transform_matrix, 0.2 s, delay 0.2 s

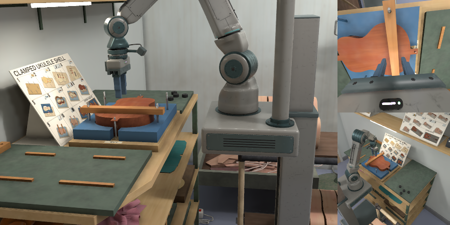R 458 133 1045, -1 0 -100, 1 100 0, 42. Base. Camera 33 1357 1346, 20 -94 -28, -98 -20 -4
matrix: -1.000 0.007 -0.006 0.458 0.007 1.000 0.004 0.133 0.006 0.004 -1.000 1.045; gripper: 0.042
base: 0.000 0.000 0.000

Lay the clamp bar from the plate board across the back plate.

matrix: -1.000 0.007 -0.008 0.458 0.007 1.000 0.004 0.133 0.008 0.003 -1.000 1.046
base: -0.003 0.000 0.000
